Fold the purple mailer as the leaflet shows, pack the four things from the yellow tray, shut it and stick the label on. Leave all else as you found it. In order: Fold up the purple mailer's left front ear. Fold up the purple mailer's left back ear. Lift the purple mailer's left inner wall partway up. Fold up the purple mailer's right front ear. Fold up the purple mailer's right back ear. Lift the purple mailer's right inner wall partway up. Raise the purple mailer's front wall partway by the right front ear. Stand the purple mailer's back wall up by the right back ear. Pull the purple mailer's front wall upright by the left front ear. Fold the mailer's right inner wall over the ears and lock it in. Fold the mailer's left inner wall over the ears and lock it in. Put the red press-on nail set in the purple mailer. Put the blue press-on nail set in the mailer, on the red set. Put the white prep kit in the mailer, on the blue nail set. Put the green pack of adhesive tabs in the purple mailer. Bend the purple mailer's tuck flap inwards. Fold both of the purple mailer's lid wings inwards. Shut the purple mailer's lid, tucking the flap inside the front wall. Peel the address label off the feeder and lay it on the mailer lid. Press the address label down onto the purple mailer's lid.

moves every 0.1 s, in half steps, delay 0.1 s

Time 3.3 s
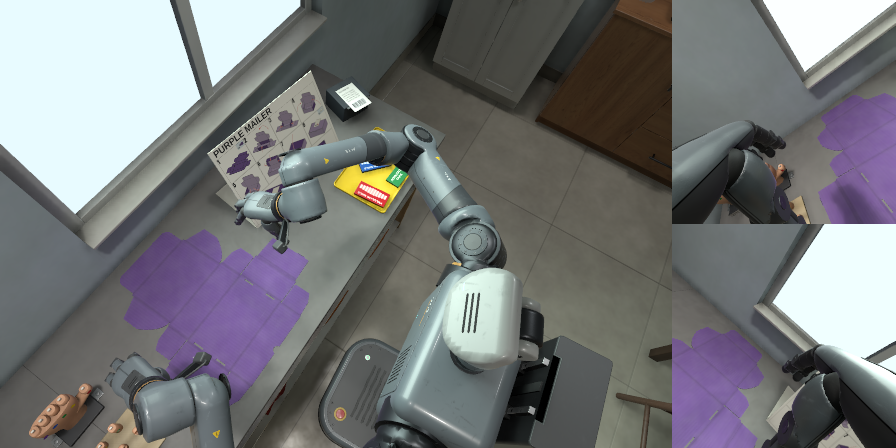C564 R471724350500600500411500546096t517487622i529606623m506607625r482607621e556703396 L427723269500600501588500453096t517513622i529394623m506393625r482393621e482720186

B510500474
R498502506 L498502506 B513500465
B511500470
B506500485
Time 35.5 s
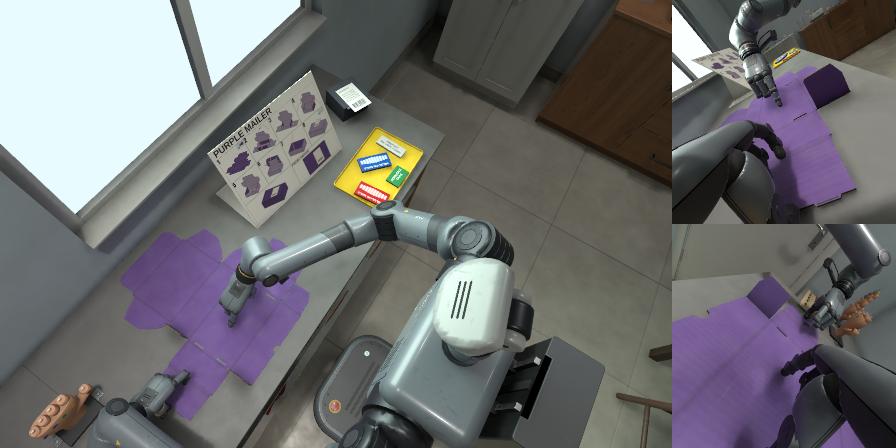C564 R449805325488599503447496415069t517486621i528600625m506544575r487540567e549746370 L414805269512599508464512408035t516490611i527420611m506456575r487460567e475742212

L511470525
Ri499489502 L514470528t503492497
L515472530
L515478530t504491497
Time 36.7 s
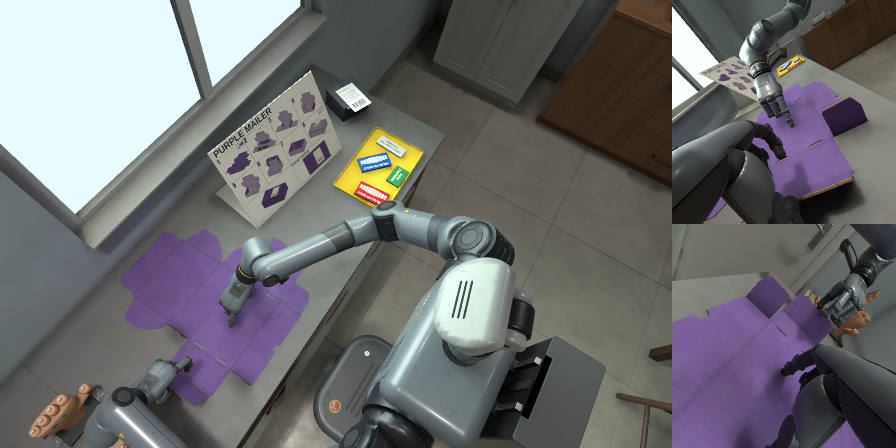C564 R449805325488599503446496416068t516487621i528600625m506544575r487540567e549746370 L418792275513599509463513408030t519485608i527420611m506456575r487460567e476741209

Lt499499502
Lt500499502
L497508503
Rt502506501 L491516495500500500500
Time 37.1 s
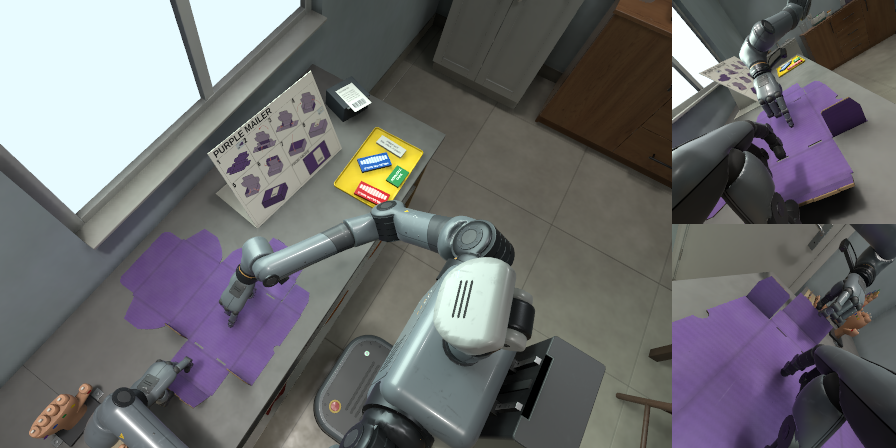C564 R449805325488599503446496416068t516487621i528600625m506544575r487540567e549746370 L418792275513599509464513408033t517487610i527420611m506456575r487460567e476741209

L486526485
L481532475
Rt502507502 L477536469
L476546471t500499499
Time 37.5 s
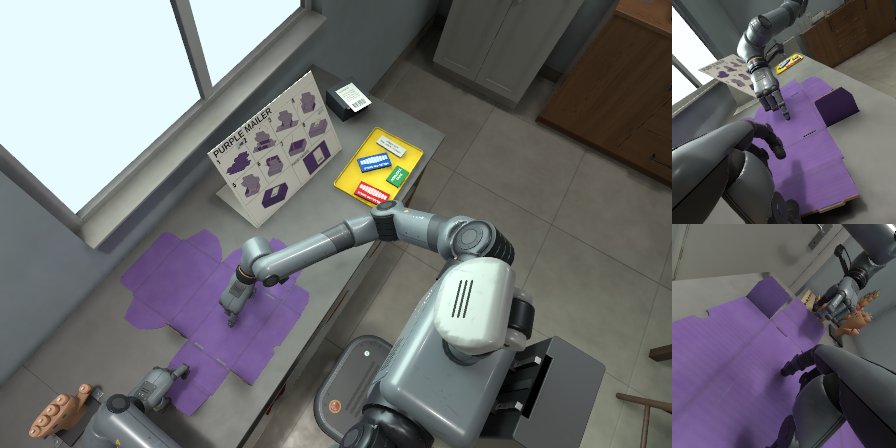C564 R449805325488599503446496416069t516487621i528600625m506544575r487540567e549746370 L415798269513599509464513408030t518485611i527420611m506456575r487460567e476741210

L481554476t500501499
R504536508t502507502 L488548492498500499500t499502499
L495534502
L502518511501500509500
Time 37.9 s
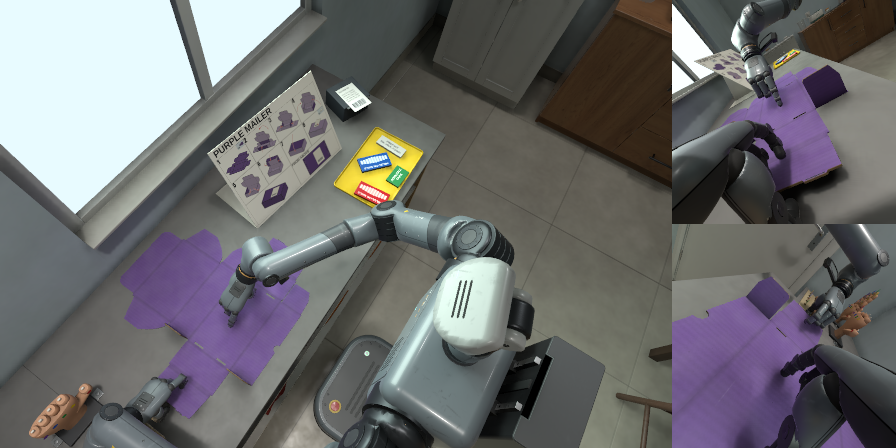C564 R449805325488599503447496416069t517486621i528599625m506544575r487540567e549746370 L413807267513599508464513408032t517486610i527420611m506456575r487460567e474742214

L507508517505498516500
L510500520504498512500
L509494524
L507480522
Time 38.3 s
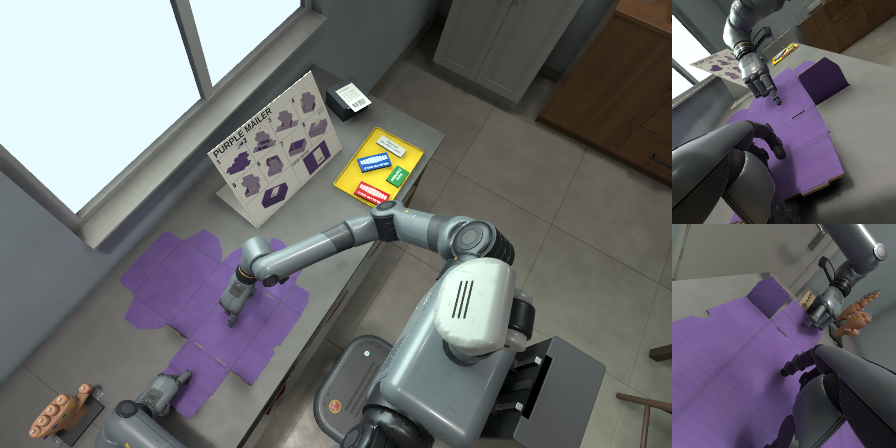C564 R449805325488599503447496415068t517487621i528600625m506544575r487540567e549746370 L415806271505599511463512408032t517487610i527420611m506456575r487460567e479745209

L505462516
L505446516
Rt502506501 L509440522500500500500
L514436534
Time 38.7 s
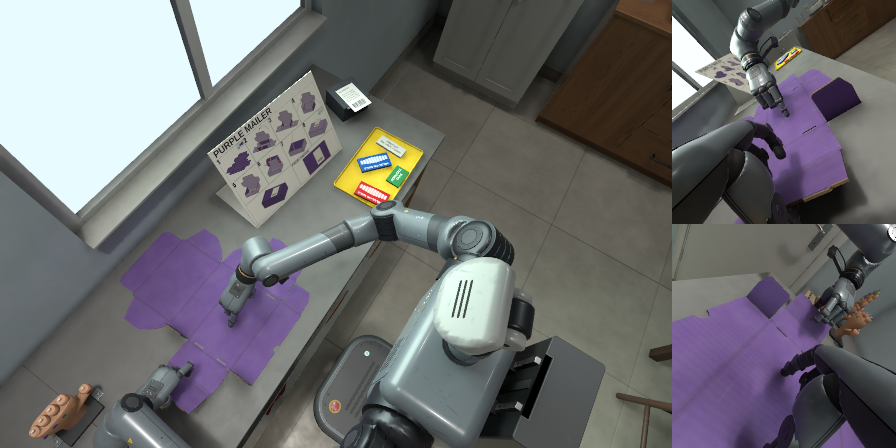C564 R449805325488599503447496415068t517487621i528600625m506544575r487540567e549746370 L418795274504599511463512408032t517487610i527420611m506456575r487460567e480743206

L519434542
L525440551t501500500
L531448559
L534458562e494496504
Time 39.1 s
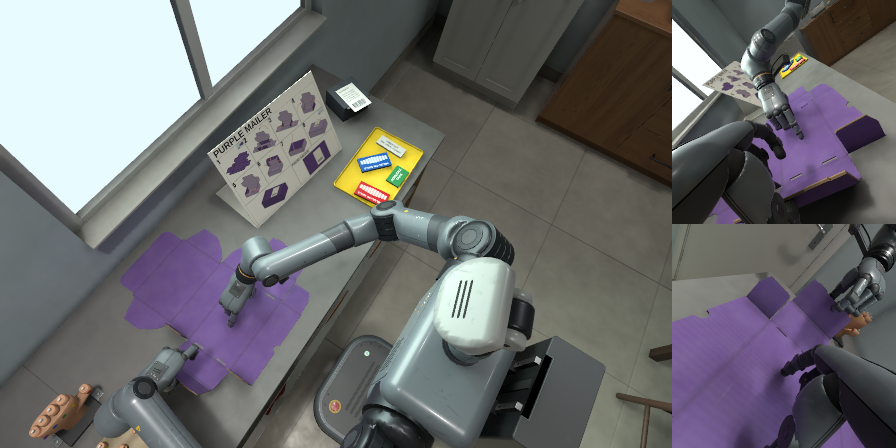C564 R449805325488599503447497415068t517487621i528600625m506544575r487540567e549746370 L424781285504599511463512408033t517487610i527420611m506456575r487460567e479743205

L532468562
L523482550t500499500
Rt502507502 L517494536
Rt502506501 L506498519
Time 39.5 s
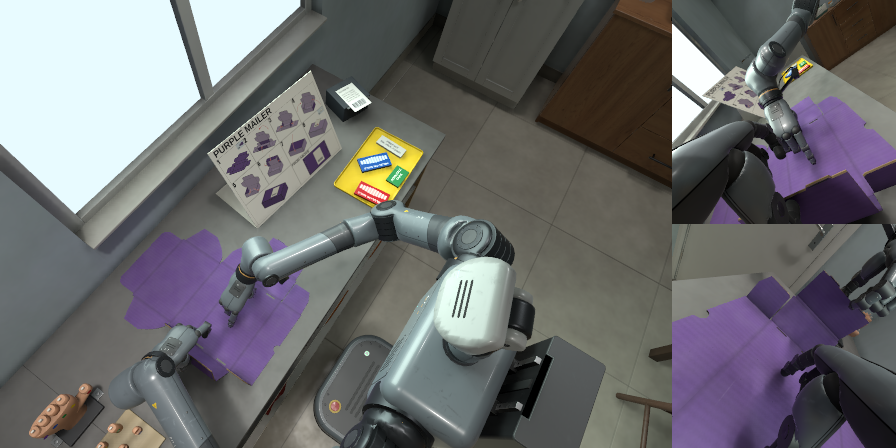C564 R449805325488599503447497415069t517487621i528600625m506544575r487540567e549746370 L431775295504599511463512408032t518487610i527420611m506456575r487460567e478743207

L497502508
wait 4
Lt499499499
L490508503
hold
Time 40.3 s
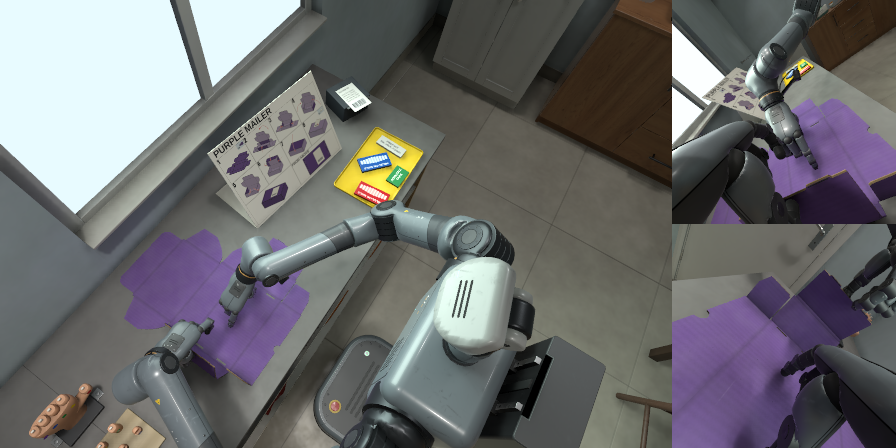C564 R449805325488599503447497415069t517487621i528600625m506544575r487540567e549746370 L431775296505599511463512408032t517487610i527420611m506456575r487460567e478743208

L492506504
hold
hold
hold
L475516468t500500501
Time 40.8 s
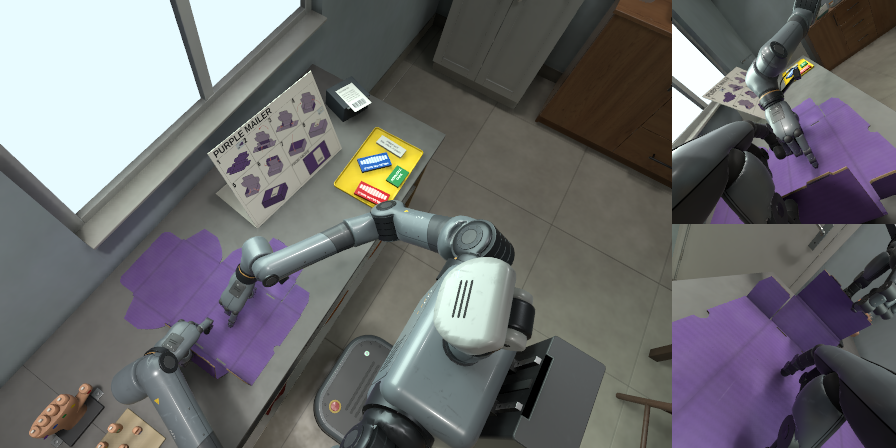C564 R449805325488599503447497415069t517487621i528600625m506544575r487540567e549746370 L431776296505599511463512408032t517486609i527420611m506456575r487460567e478743208

L455528434
L445540420
R504534506t501506501 L445546420t501500500
R504526506 L447536427
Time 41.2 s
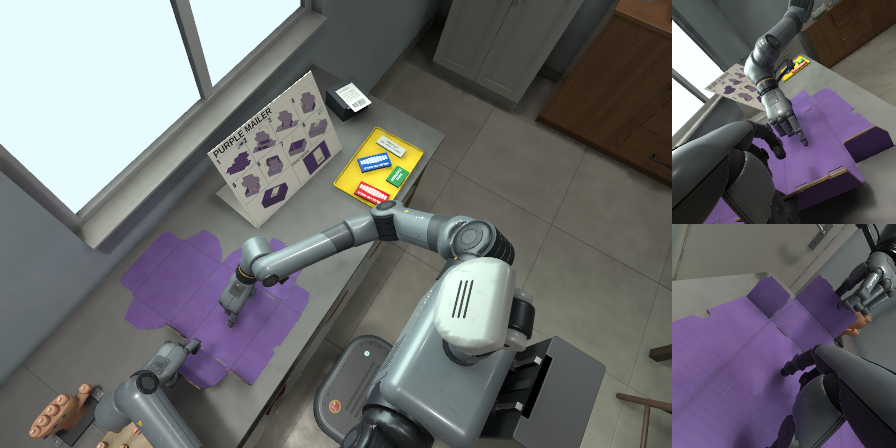C564 R449805325488599503447497415069t517487621i528600625m506544575r487540567e549746370 L421783280505599512463512408032t517487610i527420611m506456575r487460567e479741204

R506518506 L457516441500502500500
R504516506 L481470476501508504500
L508432513499518508500
R504514506t501504501 L523434533500524513500
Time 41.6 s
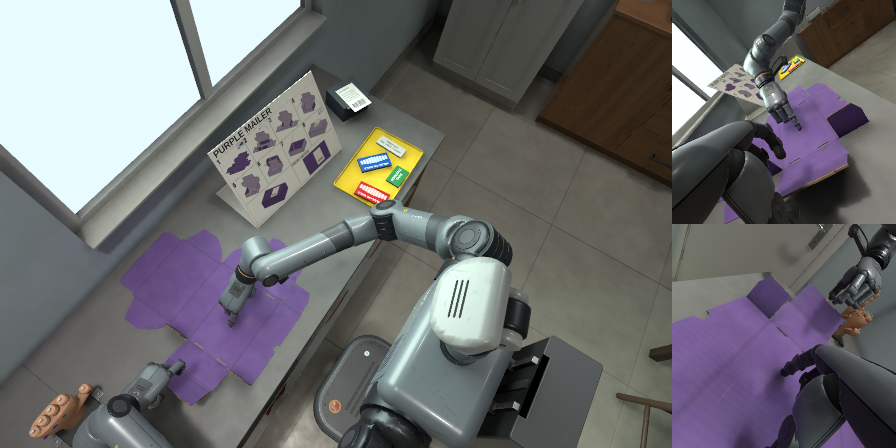C564 R449805325489599503447497416066t517489621i528600625m506544575r487540567e549746371 L417778274502599512457512411032t518487610i527420611m506456575r487460567e477738203

R504510506 L526464536500524513500
R502490505t502503501 L515488524500516506500
R501468503
R500458500t500498501i500501500 L500500500500502500500
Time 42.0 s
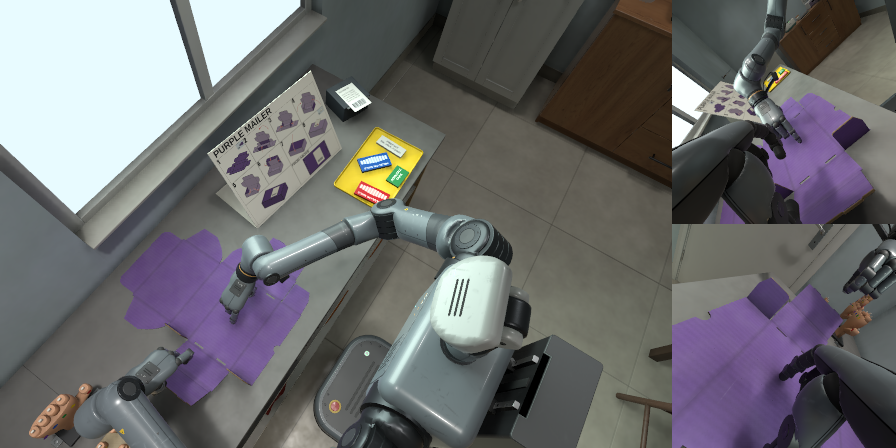C564 R450802326490599504446498416057t518493622i527590627m506544575r487540567e550745372 L420773279498599512446509416032t518487610i527420611m506456575r487460567e476737204

R500466500t499496500i501512498
R502484501i502513498 L502500501
R500496500i501510498
hold
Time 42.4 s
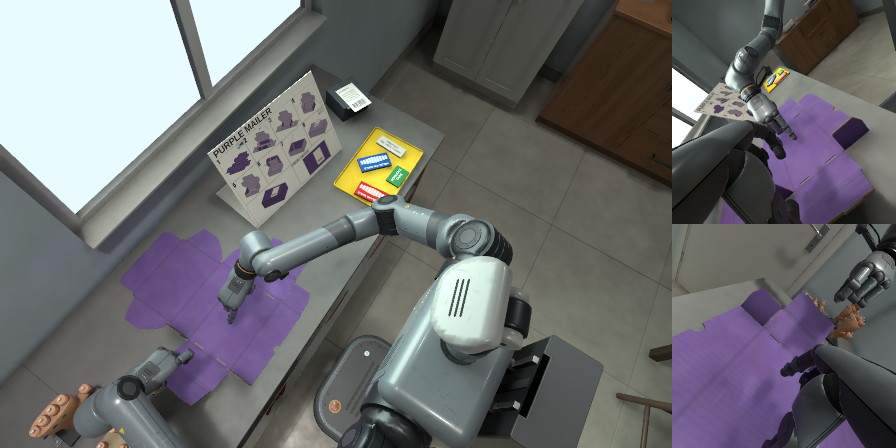C564 R450797326490599504446498416067t517489622i529602625m506544575r487540567e550744373 L420772279498599512445509417032t518487610i527420611m506456575r487460567e476737204

hold
hold
hold
L503500499
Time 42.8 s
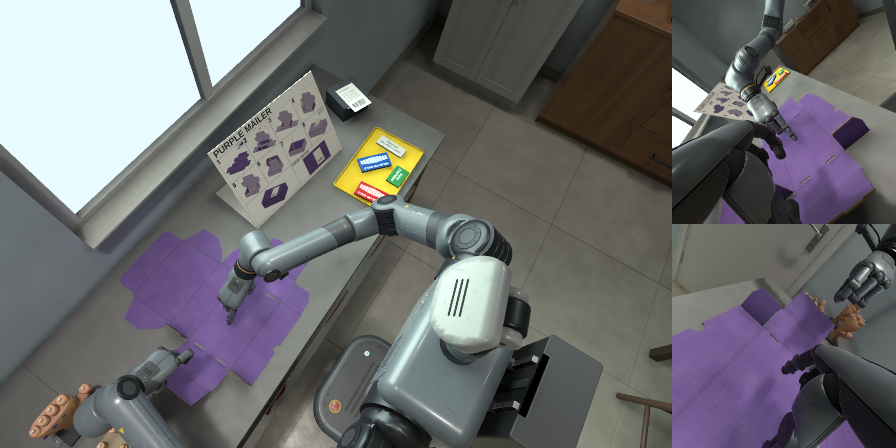C564 R450797326490599504446498416069t517489622i529604624m506544575r487540567e550744373 L420772279498599512445509417032t518487610i527420611m506456575r487460567e476737204

L504498499
L505498498
L503498499
hold
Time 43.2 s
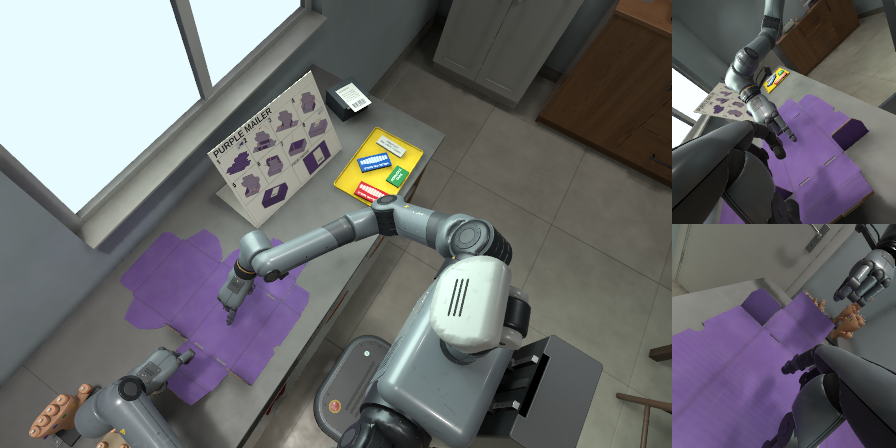C564 R450797326490599504446498416069t517489622i529604624m506544575r487540567e550744373 L421772279498599512445509417032t518487610i527420611m506456575r487460567e476737203

hold
R500500500
hold
Lt500501502i500498503
Lt499507508i500491510
Lt499516512i501482513
Lt500522510i502480509
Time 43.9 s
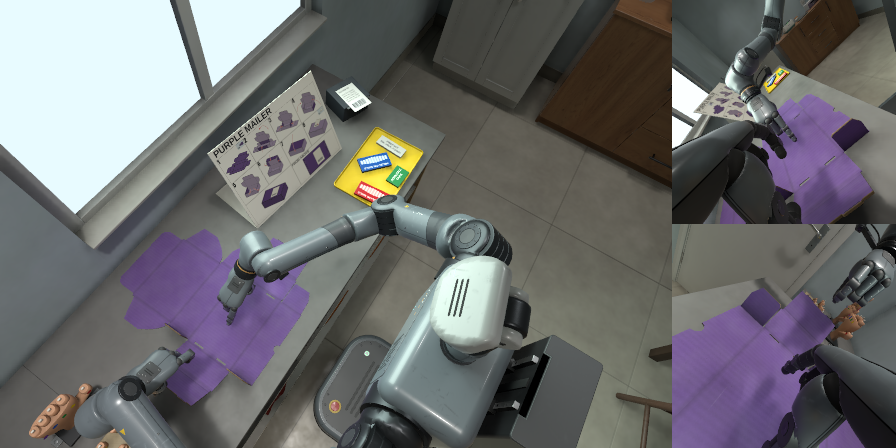C564 R450797326490599504446498416069t517489622i529604624m506544575r487540567e550744373 L421772279498599512445509417044t517493617i528410621m506456575r487460567e476737203

Lt500519505i501485503
hold
hold
Lt500501500
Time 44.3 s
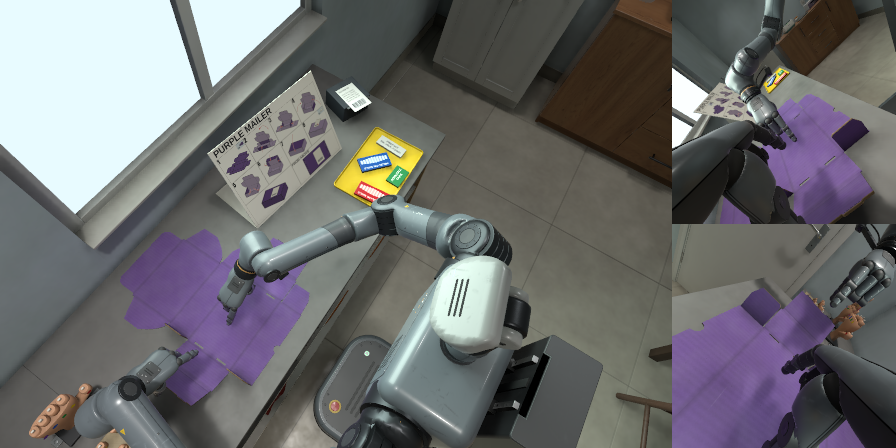C564 R450797326490599504446498416069t517489622i529604624m506544575r487540567e550744373 L421772279498599512445509417070t517512622i529395624m506456575r487460567e476737203

Lt500501500
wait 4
R504500501t500502501i500499501 L503500503t501499500i500501500
R523498508498504499500t499511501i499491501 L515502524
R544498515494510500500t500515499i499486500 L528506548499498502500t500499500
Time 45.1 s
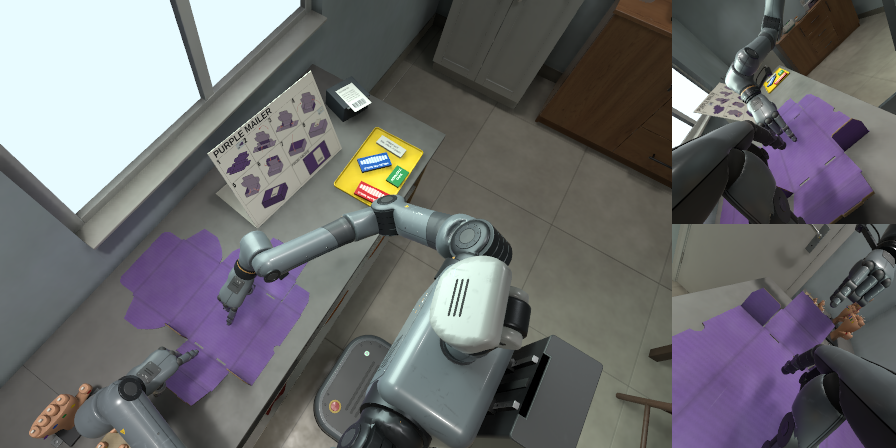C564 R450797326490599504446498416068t517489623i529603624m506544575r487540567e552744374 L421772279498599512446509417069t517512622i529396624m506456575r487460567e476737204

R553498518494512500500t500512500 L534506560497498503500
R555498519494512500500t500507501i499491494 L536506561497500503500
R554498516494510498500i499489487 L535506558499500504500
R552498515494510498500t500500496i500495493 L533508558499500504500
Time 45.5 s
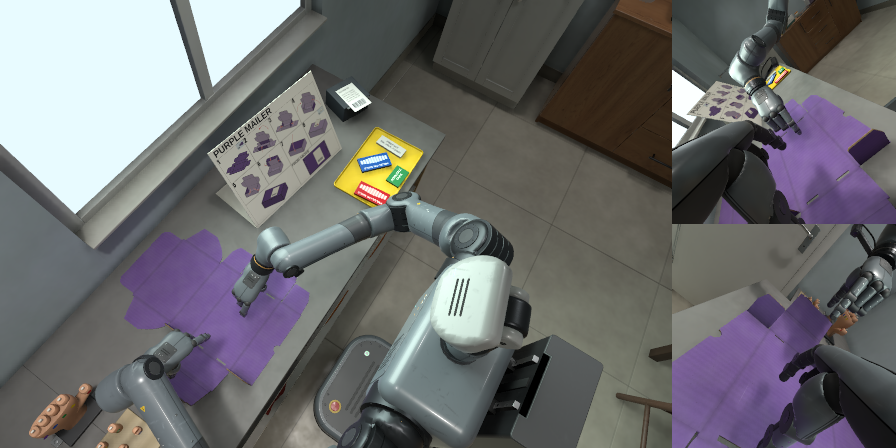C564 R462797330490599500439494421045t517504625i527587622m506544575r487540567e565747379 L429774292496599510446506416069t517511622i529396624m506456575r487460567e476740208

R552498515496512499500t500505492i500497493 L533508558
R553500518496512499500t500510486i500499496 L533510558499500502500
R553498518494512500500t500512494i499494498m500500499r500500499 L532518555499498504500
R551498517494510500500t500498501i500499498m500500499r500501500 L529528550499498504500
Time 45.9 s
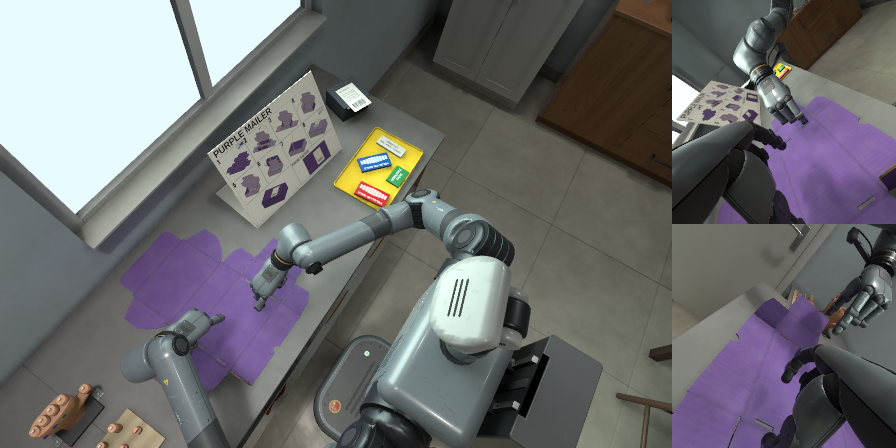C564 R473796333490600498432492427034t517511615i527580612m506544575r487540567e579748382 L436776305494599509446504416069t517511622i529396624m506456575r487460567e476743213

R552500515494510498500t500500497m500500499 L522544535
R552500515494512498500t501504498i500496499r500500499 L512558521
R550508515494512498500t501516495i499488497m500500497r500500497 L506566508
R545516515496510499500t500500497i500501500m500500501r500499500 L502568501
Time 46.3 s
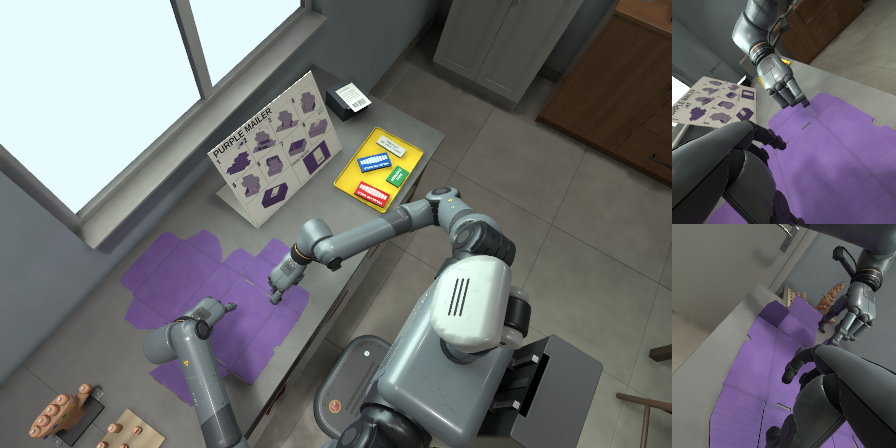C564 R484796337490599494426489434029t518515613i527577611m506544574r487541566e592747383 L440786312493599508446503416069t517511622i529396624m506456575r487460567e478747217

R532532511498506499500t500502498i500498499m500500499r500500499 L500568500
R517546506498502499500t500492498i501508501m500500502r500500502 L500564500
R506544502 L500554500
R500530500 L500538500
